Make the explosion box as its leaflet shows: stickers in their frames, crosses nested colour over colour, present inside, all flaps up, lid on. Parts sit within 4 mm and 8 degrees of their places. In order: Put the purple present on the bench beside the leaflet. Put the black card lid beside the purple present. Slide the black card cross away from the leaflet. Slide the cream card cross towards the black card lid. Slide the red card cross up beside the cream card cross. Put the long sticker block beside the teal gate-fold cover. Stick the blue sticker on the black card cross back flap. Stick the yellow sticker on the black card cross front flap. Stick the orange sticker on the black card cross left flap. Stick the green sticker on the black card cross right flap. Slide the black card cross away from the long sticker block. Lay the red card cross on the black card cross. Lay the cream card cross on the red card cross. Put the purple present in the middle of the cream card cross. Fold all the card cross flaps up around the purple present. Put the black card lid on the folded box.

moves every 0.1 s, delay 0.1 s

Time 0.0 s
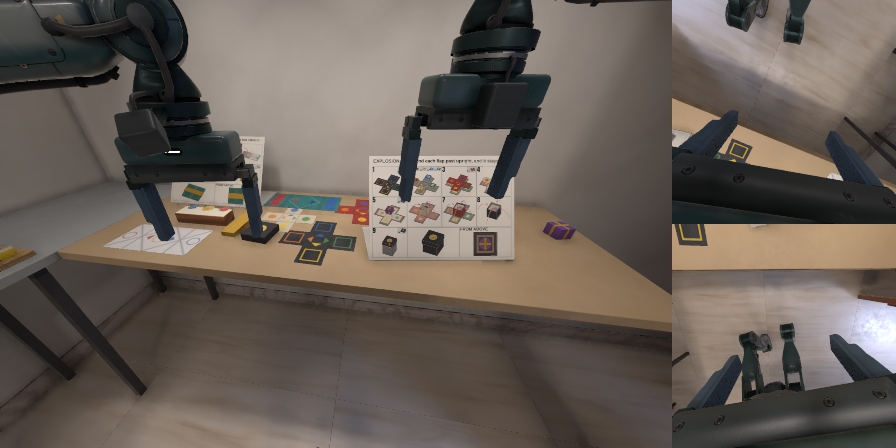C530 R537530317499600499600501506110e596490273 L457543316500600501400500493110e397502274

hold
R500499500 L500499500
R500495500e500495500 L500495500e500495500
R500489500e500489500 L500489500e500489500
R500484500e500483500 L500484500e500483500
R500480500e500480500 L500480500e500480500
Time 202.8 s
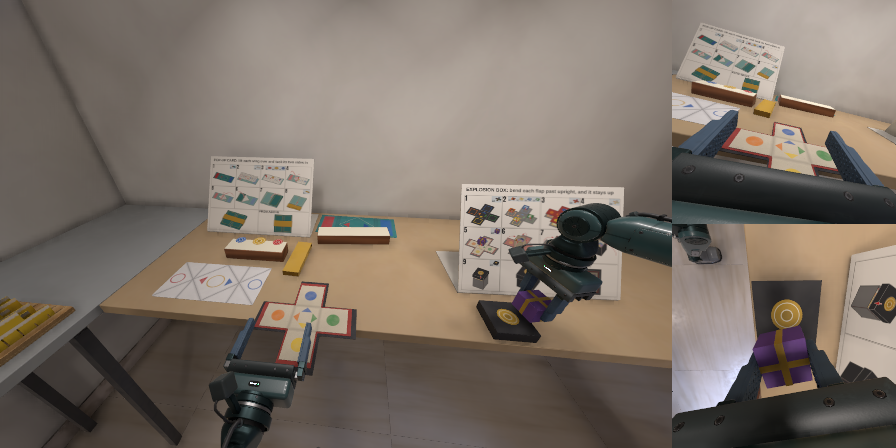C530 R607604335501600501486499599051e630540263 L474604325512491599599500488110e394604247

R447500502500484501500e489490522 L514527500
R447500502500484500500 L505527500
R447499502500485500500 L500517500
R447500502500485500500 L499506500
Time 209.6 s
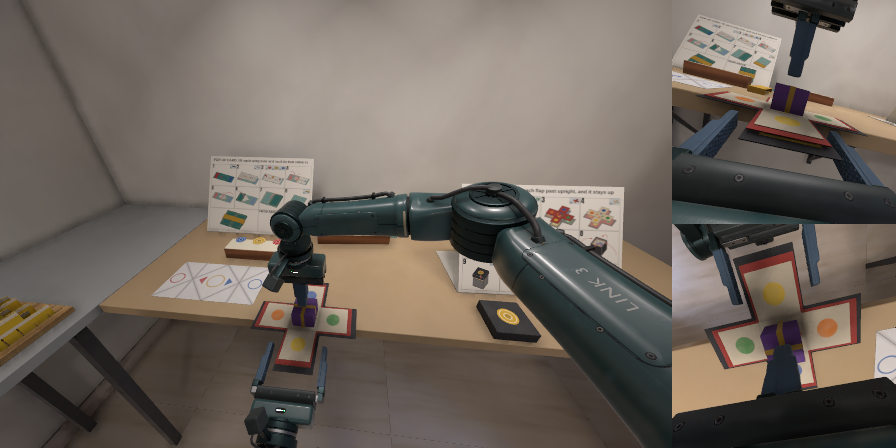C530 R480608339500600500401500512000e549536313 L480625325511482598599500489110e405611246

R500508500 L504499529501500500500
R501506500 L502490516
R501507500 L500486505
L499485503
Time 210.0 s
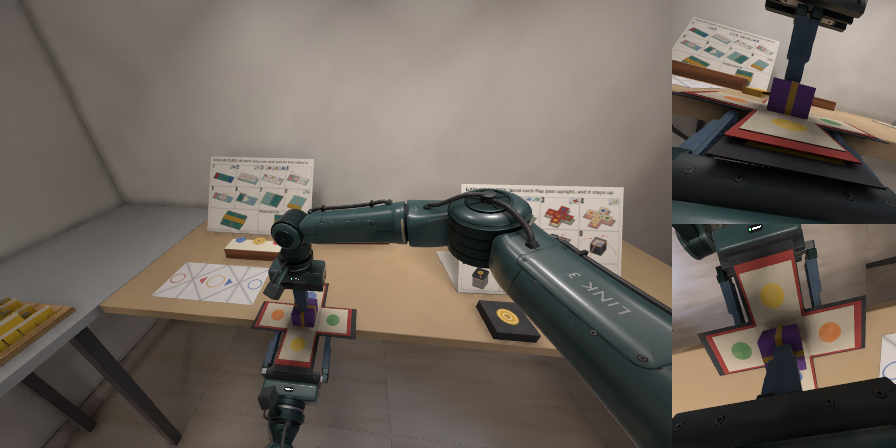C530 R480610339500600500401500512000e549539313 L481624334511479597599500489110e410612252

L500485504
L501485507499500500500
L501488511497500500500
R501507499 L501492514496500500500
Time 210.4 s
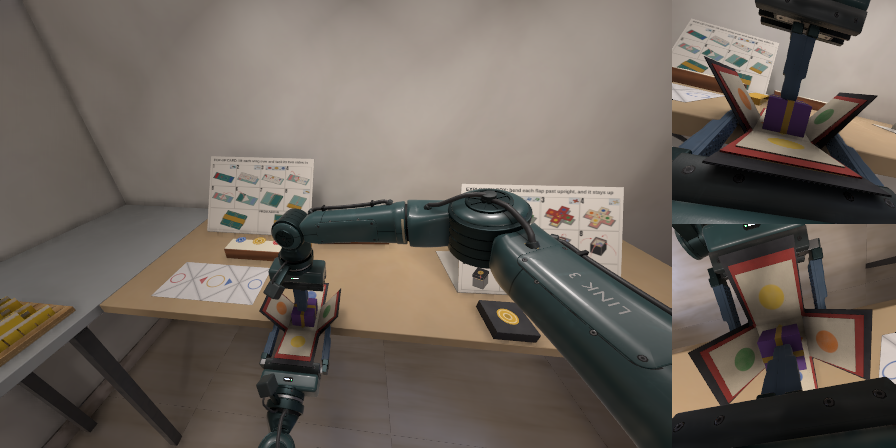C530 R480610339499600500401499512000e549539313 L481618336511482598599501489110e408611253

L502496515494500500500
L502498516493500501500
L502499516492500501500
L502501516491500501500
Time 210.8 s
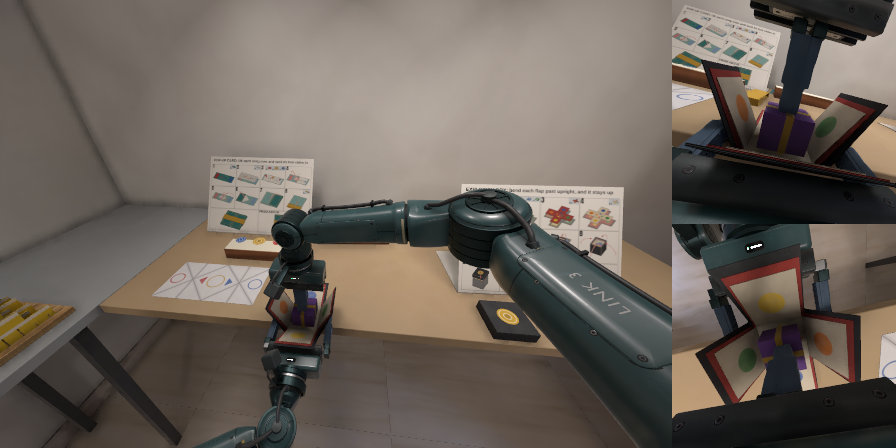C530 R480610339499600500401499512000e549539313 L482616343511491599599501489110e409610256

L501502516489500501500
L501504516487500501500
L501503511490500501500
L501501505
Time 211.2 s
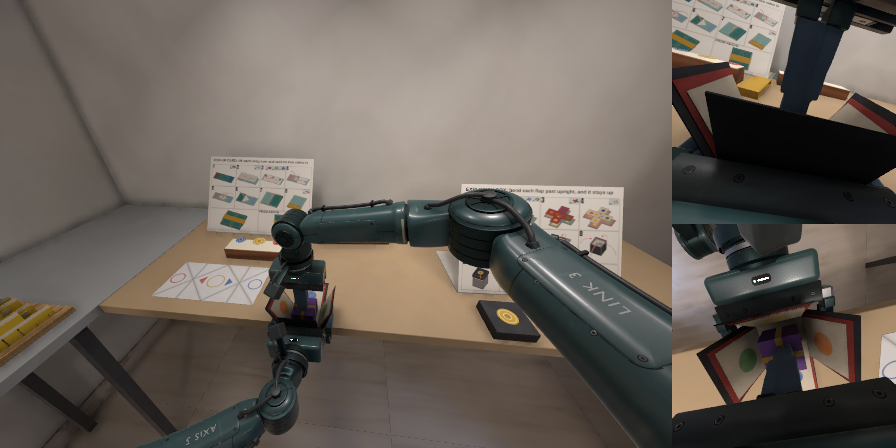C530 R480610339499600500401499512000e549539313 L482617349511507599599500489110e410609260

hold
hold
L500501503498500500491
L501502505497500500500
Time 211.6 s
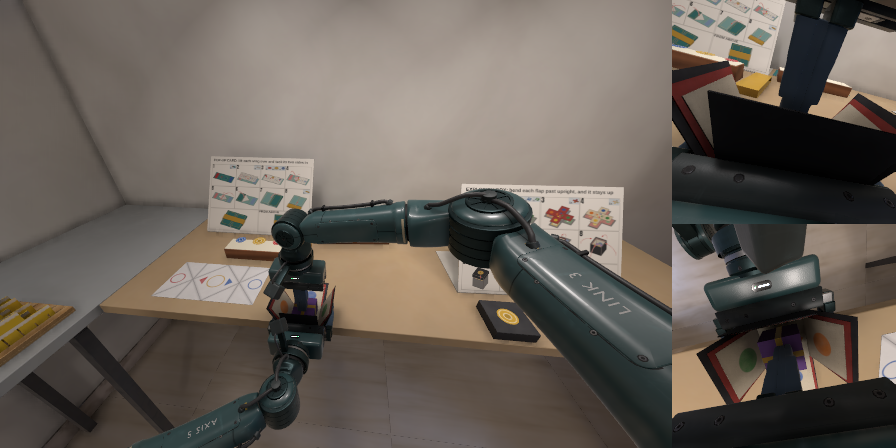C530 R480610339499600500401499512000e549539313 L482617350511509599599500489110e410608261

L501502506496500500491
L501502506496500500491
hold
L500501503499500500496
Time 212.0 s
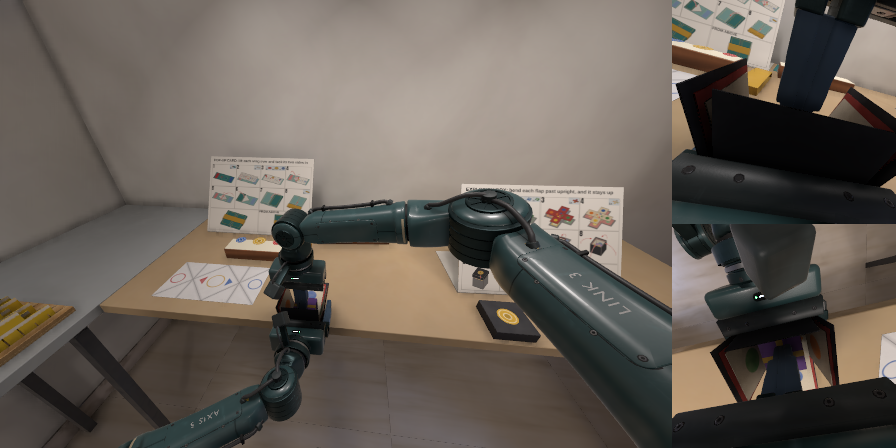C530 R480610339499600501401499512000e549539314 L483617351511513599599500489093e411608262

L500501503499500500491
hold
L500501503499500500491
hold
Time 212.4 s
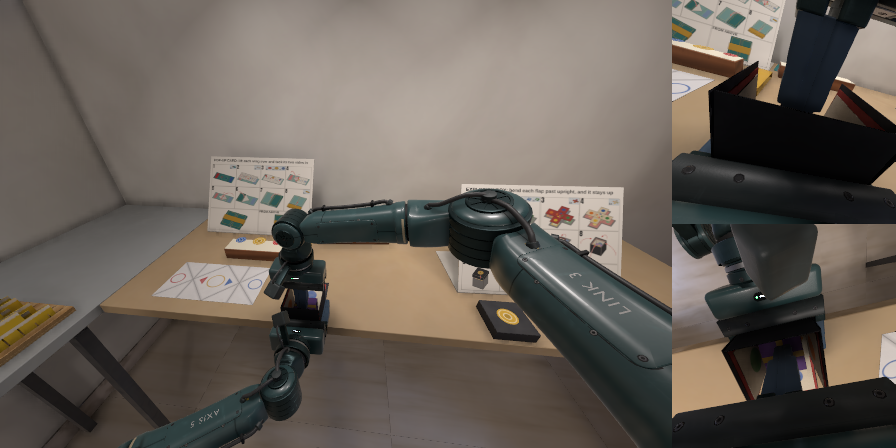C530 R480610339500600501401499512000e549539314 L483617352510514599599500490085e411608262

L501501503499500500491
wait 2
R500505499 L500501502
R500504497 L500501499
R499504488 L499501489
R498504477 L498501478
